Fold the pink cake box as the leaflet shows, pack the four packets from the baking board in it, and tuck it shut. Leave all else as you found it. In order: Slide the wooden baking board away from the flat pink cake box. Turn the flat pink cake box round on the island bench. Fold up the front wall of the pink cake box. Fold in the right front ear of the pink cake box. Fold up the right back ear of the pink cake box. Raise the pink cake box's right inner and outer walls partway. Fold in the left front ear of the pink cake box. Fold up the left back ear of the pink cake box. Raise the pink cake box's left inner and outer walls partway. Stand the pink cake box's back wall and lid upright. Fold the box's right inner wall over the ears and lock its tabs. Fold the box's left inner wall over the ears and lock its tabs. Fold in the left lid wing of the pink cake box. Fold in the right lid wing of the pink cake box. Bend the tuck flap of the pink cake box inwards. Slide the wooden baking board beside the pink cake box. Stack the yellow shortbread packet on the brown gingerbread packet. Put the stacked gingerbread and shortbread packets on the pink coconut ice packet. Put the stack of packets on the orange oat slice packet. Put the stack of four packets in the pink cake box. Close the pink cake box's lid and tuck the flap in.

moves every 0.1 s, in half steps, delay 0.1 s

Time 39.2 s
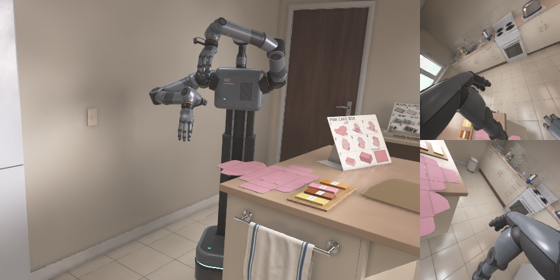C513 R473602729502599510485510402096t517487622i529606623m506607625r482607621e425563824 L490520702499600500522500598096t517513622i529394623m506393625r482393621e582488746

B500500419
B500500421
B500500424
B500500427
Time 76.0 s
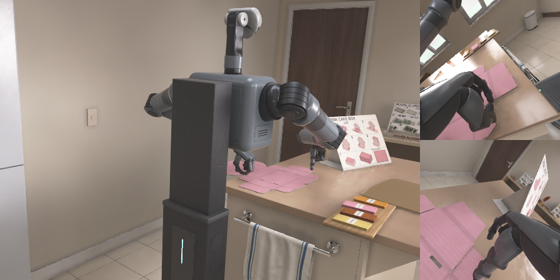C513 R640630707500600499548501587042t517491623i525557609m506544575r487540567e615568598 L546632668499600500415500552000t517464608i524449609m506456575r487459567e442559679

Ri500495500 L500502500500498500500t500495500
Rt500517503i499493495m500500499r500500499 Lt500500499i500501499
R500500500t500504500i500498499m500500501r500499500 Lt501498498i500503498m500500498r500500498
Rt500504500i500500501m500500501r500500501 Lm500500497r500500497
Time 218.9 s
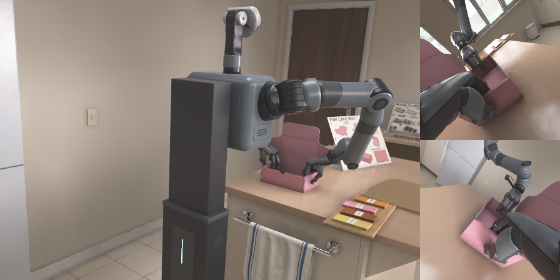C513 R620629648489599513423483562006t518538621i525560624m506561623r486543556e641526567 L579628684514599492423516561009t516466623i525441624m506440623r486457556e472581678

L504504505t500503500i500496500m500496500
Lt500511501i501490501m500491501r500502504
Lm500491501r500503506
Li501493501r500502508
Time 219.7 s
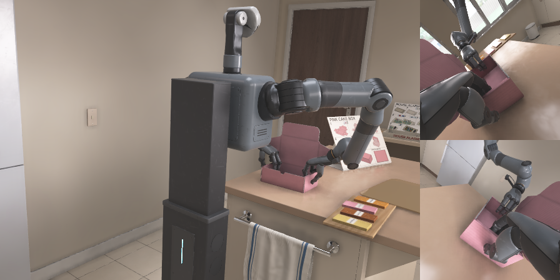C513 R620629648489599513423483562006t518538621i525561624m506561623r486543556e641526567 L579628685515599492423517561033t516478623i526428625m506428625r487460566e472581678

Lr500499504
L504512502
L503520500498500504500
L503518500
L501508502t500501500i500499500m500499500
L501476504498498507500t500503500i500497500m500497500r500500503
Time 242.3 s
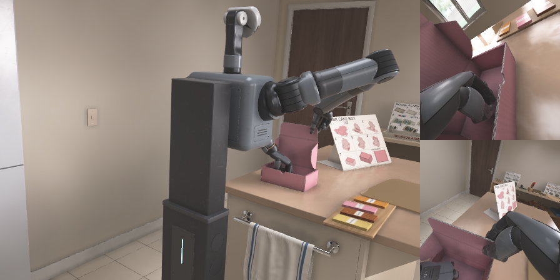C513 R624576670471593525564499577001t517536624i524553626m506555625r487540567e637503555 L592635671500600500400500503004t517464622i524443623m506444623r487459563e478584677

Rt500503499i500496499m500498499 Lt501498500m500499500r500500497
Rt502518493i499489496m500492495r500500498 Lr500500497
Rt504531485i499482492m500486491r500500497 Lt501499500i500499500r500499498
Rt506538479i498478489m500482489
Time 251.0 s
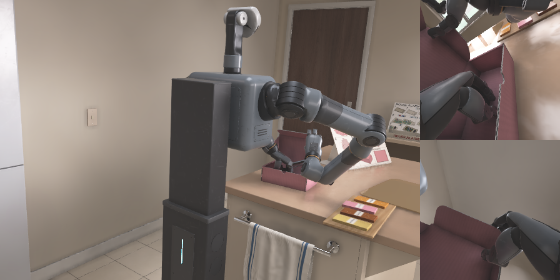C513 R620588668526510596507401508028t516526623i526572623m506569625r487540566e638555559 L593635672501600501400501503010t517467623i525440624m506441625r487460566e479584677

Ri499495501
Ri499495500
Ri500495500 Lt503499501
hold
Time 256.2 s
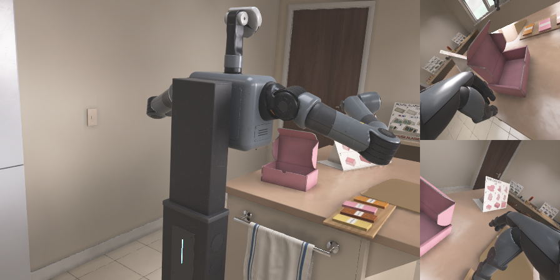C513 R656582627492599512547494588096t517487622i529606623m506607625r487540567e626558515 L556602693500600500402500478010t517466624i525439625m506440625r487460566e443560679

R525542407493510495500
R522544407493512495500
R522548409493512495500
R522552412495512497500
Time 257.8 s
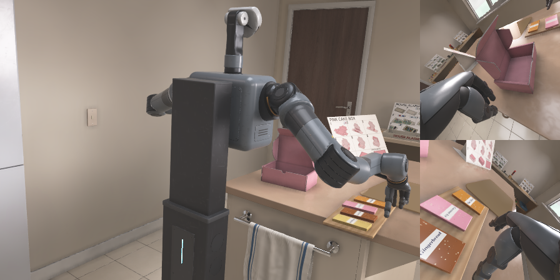C513 R671627565503600500568497573096t517487622i529606623m506607625r487540567e587567488 L556601697500600500403500477010t517466624i525439625m506440625r487460566e443558679

hold
hold
hold
R497496500 L497500497
hold
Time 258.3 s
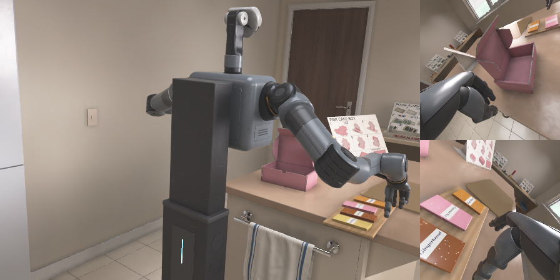C513 R671627565504600500568498573096t517487622i529606623m506607625r487540567e587567488 L555601697500600500403500477010t517466624i525439625m506440625r487460566e443558679

hold
R499500498 L500498500
hold
hold
R500508500501500502500
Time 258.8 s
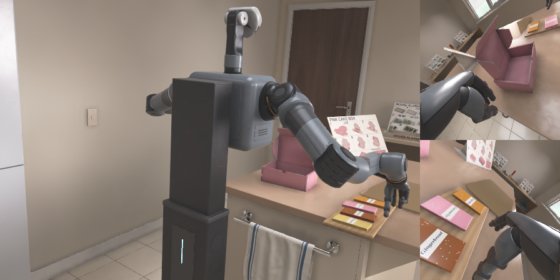C513 R670626565504600500568498574096t517487622i529606623m506607625r487540567e587567488 L555601697500600500403500477010t517466624i525439625m506440625r487460566e442558679

R500520500
R500526500501502502500
R500526500501502502500
R500524500501500502500
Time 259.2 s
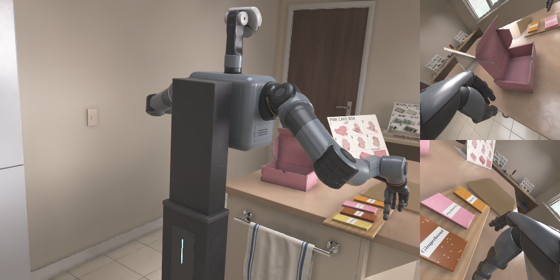C513 R670631565502600501568498573096t517487622i529606623m506607625r487540567e587569489 L555601697500600500403500477010t517466624i525439625m506440625r487460566e442558679

R498522501
R498514501
hold
hold
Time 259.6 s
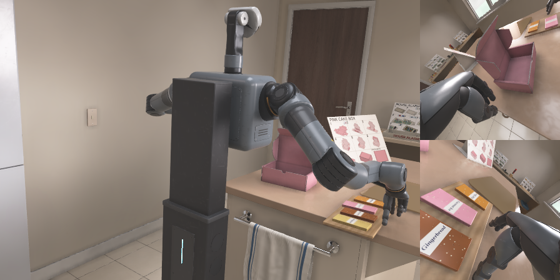C513 R670635565502600501568498573096t517487622i529606623m506607625r487540567e587570489 L555601697500600500403500477010t517466624i525439625m506440625r487460566e442558679

R500500500
R500504500
R500510500
R500514500
R500514500
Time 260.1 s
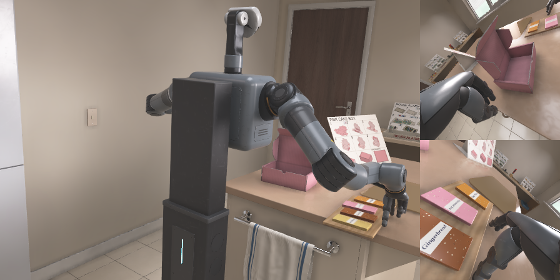C513 R670636565502600501568498573096t517487622i529606623m506607625r487540567e587571490 L555601697500600500403500477010t517466624i525439625m506440625r487460566e442558679

R502510499
R500508500
hold
hold
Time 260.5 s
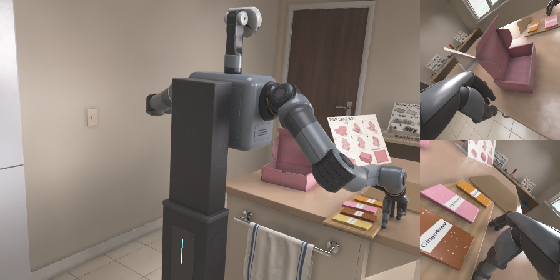C513 R670638565502600501568498573096t517486622i529606623m506607625r487540567e587572490 L555601697500600500403500477010t517466624i525439625m506440625r487460566e442558679

hold
R497506500
R494504502t501501501
R490504506
R487504509t502502501
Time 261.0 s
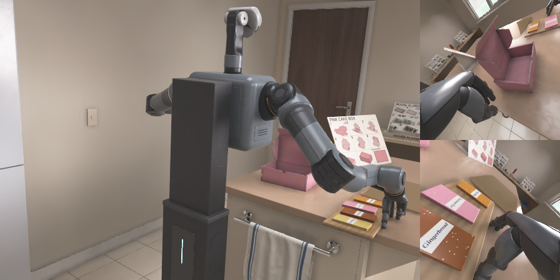C513 R670638566502600501568498573096t515486621i529606624m506608625r487540567e586572490 L555601697500600500403500477010t517466624i525439625m506440625r487460566e442558679

R481504514
R477504520m500499500
R471504525t503502501
R464504529
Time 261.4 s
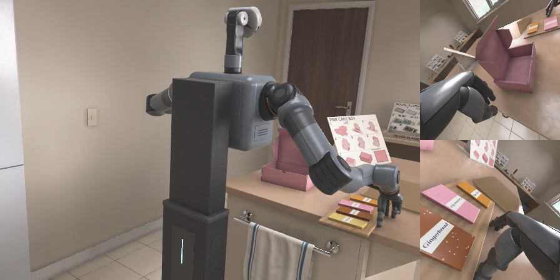C513 R665638569502600501568498573096t515487622i529606624m506607624r487540567e584574491 L555601697500600500403500477010t517466624i525439625m506440625r487460566e442558679

R456504535i500501500
R452504539t504502501
R447504543
R444504546m500499500
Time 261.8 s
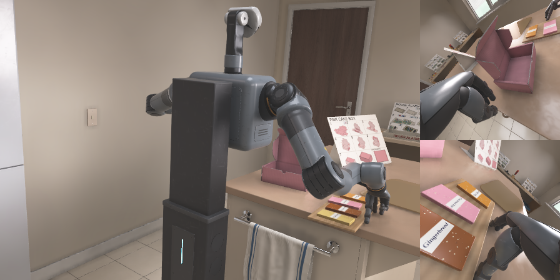C513 R657638576502600501568498573096t516487622i529606624m506607624r487540567e581577492 L555601697500600500403500477010t517466624i525439625m506440625r487460566e442558679

R446504547
R447504546
R452504542
R455504537t504501501
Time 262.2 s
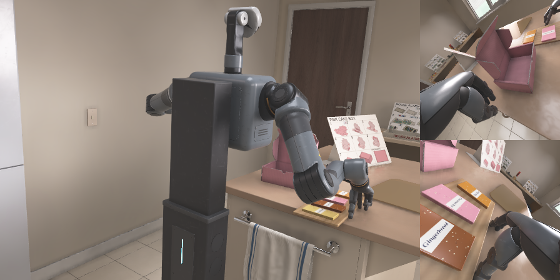C513 R647638586502600501568498573096t517487622i529605624m506607624r487540567e576583496 L555601697500600500403500477010t517466624i525439625m506440625r487460566e442558679

R462504530i500502499
R468504525
R477504520m500500501
R483504514t503502501
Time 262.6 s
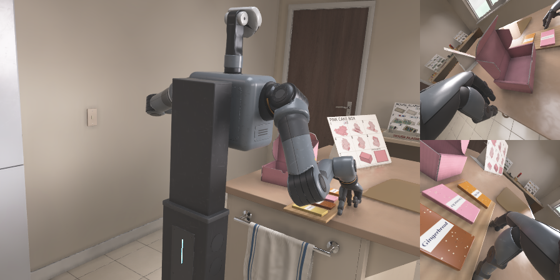C513 R639638592502600501568498573096t518487622i529604624m506607624r487540567e572586499 L555601697500600500403500477010t517466624i525439625m506440625r487460566e442558679

R489504509i500504499
R491504505
Rt502502500i500504498
R495504504m500498500
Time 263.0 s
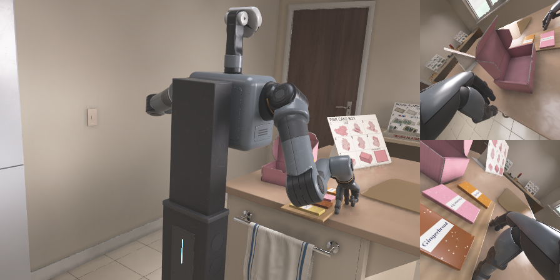C513 R638638593502600501568498573096t518487622i529607623m506608625r487540567e571587500 L555601697500600500403500477010t517466624i525439625m506440625r487460566e442558679

R497504503
Rt501502501
hold
Ri500499500m500498500
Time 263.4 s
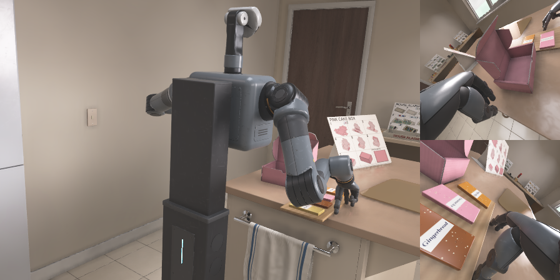C513 R638638593502600501568498573096t518487622i529608622m506607625r487540567e571587500 L555601697500600500403500477010t517466624i525439625m506440625r487460566e442558679

Ri500499501
Ri500498501
Ri500499501
Ri500499500
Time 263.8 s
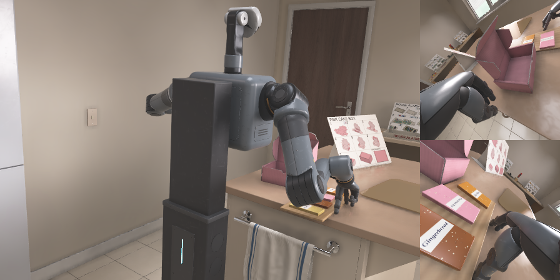C513 R638638593502600501568498573096t518487622i529607623m506607624r487540567e571587500 L555601697500600500403500477010t517466624i525439625m506440625r487460566e442558679

Ri500499500
Rm500499501
Rt501501501i500499500
Ri500498501
Rt500501500i500496501
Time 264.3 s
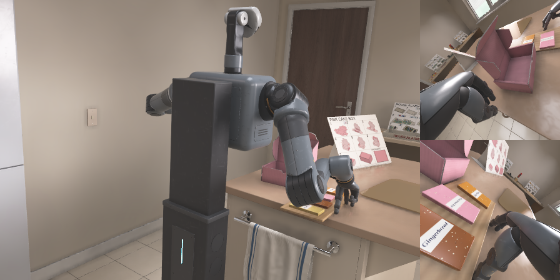C513 R638638593502600501568498573096t518487622i529606623m506606625r487540567e571587500 L555601697500600500403500477010t517466624i525439625m506440625r487460566e442558679

R500500500i499495501e509494495
Ri499495501m500501500e534474478
R500502500501500502500i499494502e556454467
R497502500i499494502e566446466
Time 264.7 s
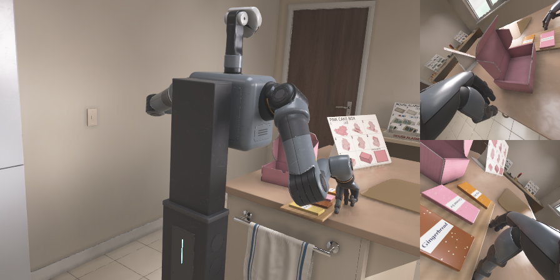C513 R638638594502600501568498573096t517488622i529601624m506606625r487540567e575585498 L555601697500600500403500477010t517466624i525439625m506440625r487460566e442558679

Rt501500500i499494502e567442474
Rt500499500i500497501e565442480
Ri500499500e565440486
R497502500i500501500e563440493
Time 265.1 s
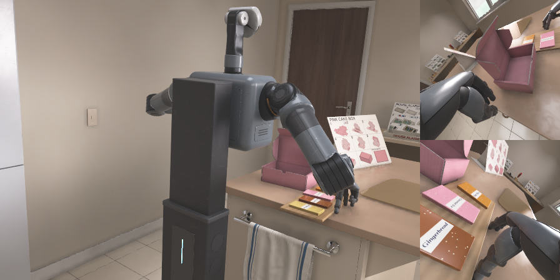C513 R638638593502600501568498573096t517488622i528596626m506607625r487540567e589573492 L555601697500600500403500477010t517466624i525439625m506440625r487460566e442558679

R497504500i500501499e561440500
R497504500500500503500i500502499e558442505
Re555444511
R497504500i500499501m500499500e550446515
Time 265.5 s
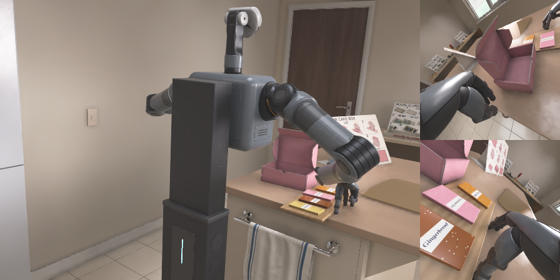C513 R638637593502600501568498573096t516488622i528597625m506608625r487540567e605557492 L555601697500600500403500477010t517466624i525439625m506440625r487460566e442558679

Rt501499499e548446519
R497504500i500499500m500498500e548446525
Rt501498499i500501499e542450524
R496504501t502499500i500502499e536460527
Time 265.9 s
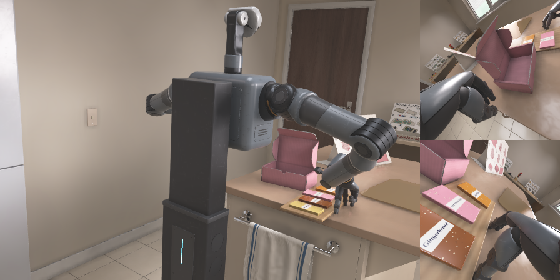C513 R638637593503600502568497573096t516487621i528597626m506608624r487540567e613548496 L555601697500600500403500477010t517466624i525439625m506440625r487460566e442558679

R496504501i500502499e534460526
Re529462525
R496500495498492501500i500501500m500497501
R498490489498476501500i500500501
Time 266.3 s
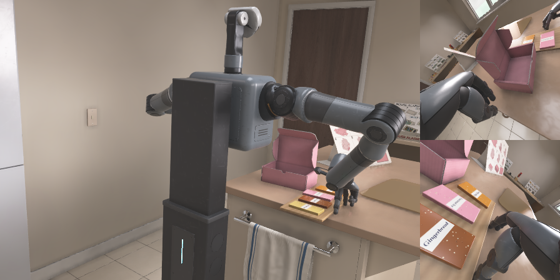C513 R638637593503600502568497573096t517487622i528599625m506608624r487540567e621537502 L555601697500600500403500477010t517466624i525439625m506440625r487460566e442558679

R498480483501466502500i500498501m500497501
R497476481501464502500t499500500m500499500
R494480481500464500500i500502499m500501499
R494484484500468500500i501507498e499456508
